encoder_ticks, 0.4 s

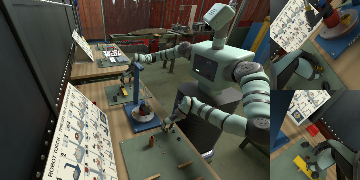R joints 46 57 -28 108 73 -96 72, 558 -266 132, -1 -1 -100, 100 2 -1, 31, tips 12 18 105, 20 61 105, 5 61 105. L joints 63 61 -80 129 51 -91 122, 432 166 28, 0 0 -100, -100 -1 0, 23, tips 13 -22 105, 20 -57 105, 5 -57 105. Torso joints 211. Base. Camera 781 569 624, -28 -79 -55, -95 32 1
2571,2696,1733,3277,2880,957,2863,31,12,18,105,20,61,105,5,61,105,2766,2747,1133,3518,2624,1011,3432,23,13,-22,105,20,-57,105,5,-57,105,211,0,0,2048

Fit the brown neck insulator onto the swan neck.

2571,2619,1717,3065,2771,1141,2675,31,13,18,105,20,60,106,5,61,105,2766,2747,1133,3518,2624,1011,3432,23,13,-21,104,20,-57,105,5,-58,105,211,0,0,2048
